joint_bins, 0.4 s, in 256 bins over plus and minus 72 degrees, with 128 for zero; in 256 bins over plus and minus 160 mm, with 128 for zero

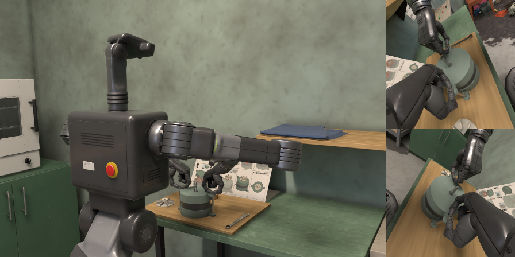R joints 76 47 -89 109 87 -47 -19, 415 -87 104, 1 0 -100, 24 97 0, 2, tips 18 34 106, 21 58 109, 7 44 66, -9 40 58, -21 39 53. L joints 59 43 -69 112 74 -60 -10, 406 70 104, 0 0 -100, -32 95 0, 2, tips 18 -34 106, 18 -57 108, 6 -44 65, -10 -41 58, -21 -40 52. Torso joints 322. Base. Camera -832 -853 595, 81 56 -15, 56 -83 -2

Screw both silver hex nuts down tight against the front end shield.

120 127 132 147 66 107 223 0 128 128 128 128 128 128 128 129 126 127 129 127 128 129 127 135 115 128 103 164 103 56 0 128 128 128 128 128 128 128 127 127 127 127 127 128 127 127 128 128 128 128
